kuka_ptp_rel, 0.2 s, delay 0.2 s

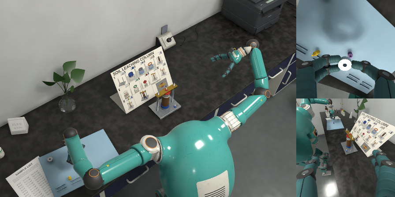R joints 47 85 25 83 137 -108 38, 417 -379 1145, 9 83 -55, 100 -8 4, 126, tips 0 -75 146, 12 74 147, -12 74 147. L joints 120 136 -104 112 -80 83 -52, 288 570 899, 0 -1 -100, 63 -78 1, 21, tips 0 20 129, 12 -18 131, -12 -18 131. Torso joints 397. Base. Camera -676 599 2467, 59 -28 -76, -40 -92 2

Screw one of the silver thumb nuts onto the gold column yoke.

L: PTP_REL {A1 0.97, A2 -5.11, A3 4.13, A4 4.73, A5 2.36, A6 1.89, A7 22.17}
L: GRIP(6.3)
